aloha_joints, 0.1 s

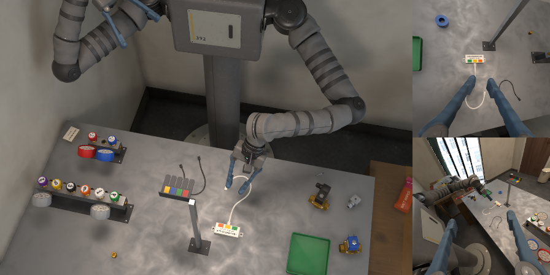R joints 74 34 19 142 -126 158 -21, 268 -195 508, 43 74 -52, 85 -52 -3, 124. L joints 59 44 -56 115 -151 103 15, 564 156 163, 39 -24 -89, -25 -96 15, 28. Camera 1253 271 1617, -50 -15 -85, -21 98 -5
[1.026, 0.775, -0.973, 2.005, -2.634, 1.790, 0.266, 0.23, 1.290, 0.587, 0.331, 2.480, -2.195, 2.755, -0.373, 1.00]

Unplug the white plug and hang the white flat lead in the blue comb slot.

[1.119, 0.656, -1.132, 1.751, -2.610, 1.827, 0.243, 0.23, 1.289, 0.587, 0.333, 2.480, -2.194, 2.754, -0.374, 1.00]
